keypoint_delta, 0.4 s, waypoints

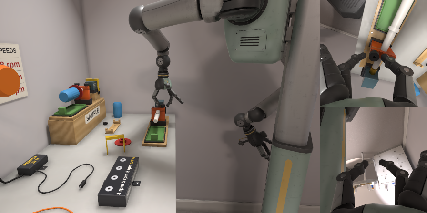R 563 524 915, 60 78 -20, 46 -14 88, 25, tips 0 -22 145, 23 102 129, 0 21 146, -23 101 131. L 15 279 1055, 0 100 0, -98 0 -19, 35, tips 0 27 145, 23 -103 129, 0 -26 147, -23 -103 129. Base. Camera 1241, 0 27 96, 100 1 0

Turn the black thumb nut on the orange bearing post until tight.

R499500500498501496502499503t500500499i500499501m500501500r500502498 L500500500530500456470500544t500500500i500501500m500500500r500501501 B500500500
